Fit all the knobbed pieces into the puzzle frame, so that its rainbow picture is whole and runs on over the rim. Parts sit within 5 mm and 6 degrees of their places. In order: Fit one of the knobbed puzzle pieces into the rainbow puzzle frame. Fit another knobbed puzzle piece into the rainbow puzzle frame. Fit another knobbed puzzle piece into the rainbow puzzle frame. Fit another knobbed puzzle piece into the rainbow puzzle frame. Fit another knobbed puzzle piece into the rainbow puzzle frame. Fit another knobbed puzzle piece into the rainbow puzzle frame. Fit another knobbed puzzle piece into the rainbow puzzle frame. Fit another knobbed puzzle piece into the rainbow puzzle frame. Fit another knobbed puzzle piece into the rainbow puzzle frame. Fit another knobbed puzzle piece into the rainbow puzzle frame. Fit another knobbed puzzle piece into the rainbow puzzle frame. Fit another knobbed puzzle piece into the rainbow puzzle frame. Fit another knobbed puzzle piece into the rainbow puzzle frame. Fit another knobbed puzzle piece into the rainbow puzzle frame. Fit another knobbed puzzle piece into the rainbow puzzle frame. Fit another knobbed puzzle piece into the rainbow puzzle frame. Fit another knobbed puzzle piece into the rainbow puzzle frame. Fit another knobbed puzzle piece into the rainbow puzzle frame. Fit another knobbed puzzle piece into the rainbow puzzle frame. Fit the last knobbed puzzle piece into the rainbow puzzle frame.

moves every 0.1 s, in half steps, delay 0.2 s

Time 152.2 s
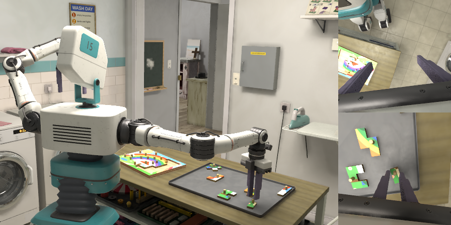C512 R595661597500600500554500416026e535592551 L380572706500600500403500526128e322537670

R499528497
R500516500
hold
R500502500
R500500500500500500474
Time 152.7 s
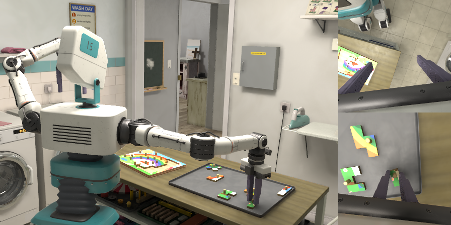C512 R595667596500600500554500416026e535592551 L380572706500600500403500526128e322537670

hold
hold
hold
R500496500
R500474500
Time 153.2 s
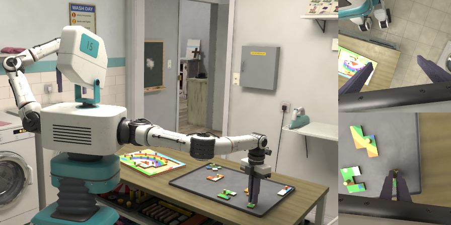C512 R595667596500600500554500416010e535592551 L380572706500600500403500526128e322537670

R495452502500498500500e497496497
R473442519500492500500e494496493
R449442540500486500500e491500490
R429460553500480500500
R419482562499478502500
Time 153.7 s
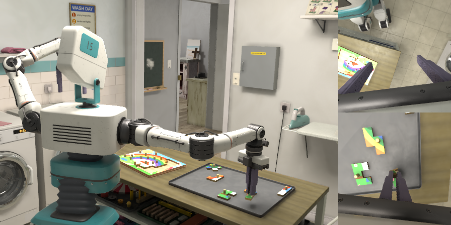C512 R591656599501600500558500418010e534592550 L380572706500600500403500526128e322537670

R415494567499476502500
R415498567501476503500e506502507
R413500566501476503500e511508511
R413500566501476503500e518508520
R413502566499476502500
